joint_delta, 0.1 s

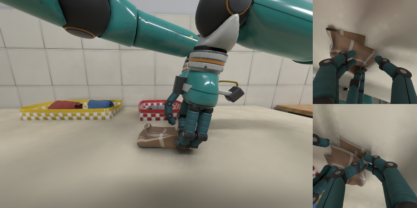R joints 92 57 -58 133 76 -91 -86, 396 -76 810, 13 15 -98, -99 1 -14, 0, tips 0 -8 145, 12 6 147, -12 6 147. L joints 122 9 -80 50 -78 104 -21, 479 -95 819, -25 24 -94, 0 -97 -24, 43, tips 0 32 146, 12 -28 147, -12 -27 147. Torso joints 361. Base. Head -3 12. Camera 185 -5 936, 98 -5 -21, -5 -100 0

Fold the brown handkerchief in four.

R501500501500502499500513t500488500i500512500m500512500 L506530512530509505509499t500498500i500500500m500499500 B500500500
